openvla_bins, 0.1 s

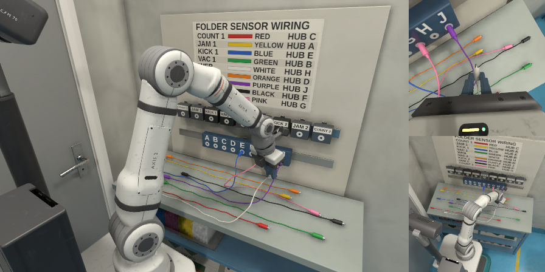R 243 137 927, 31 76 57, 56 34 -76, 13. Base. Camera 671, -3 -90 -43

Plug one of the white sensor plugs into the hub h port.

126 121 139 129 116 122 0 128 128 128
